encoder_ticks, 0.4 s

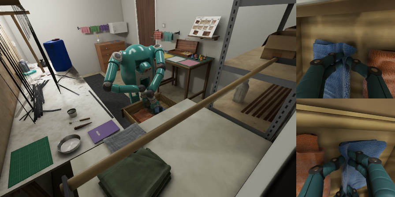R joints 52 44 -71 110 -126 66 151, 360 -73 741, 9 26 -96, -27 94 23, 4, tips 0 -10 142, 12 11 145, -12 11 145. L joints 88 -5 -104 38 -94 73 -16, 496 -45 744, 14 29 -95, 16 -95 -27, 3, tips 0 9 143, 12 -12 146, -12 -11 146. Torso joints 486. Base. Camera 1335 -553 1554, -76 36 -54, 46 88 -5
2639,2554,1236,3305,616,2798,3769,4,0,-10,142,12,11,145,-12,11,145,3045,1992,864,2476,976,2879,1862,3,0,9,143,12,-12,146,-12,-11,146,486,0,0,2048

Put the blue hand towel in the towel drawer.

2634,2560,1236,3305,616,2793,3764,0,0,7,134,12,-3,138,-12,-3,139,3041,1976,864,2448,977,2879,1851,0,0,-9,134,12,5,138,-12,5,138,486,0,0,2048
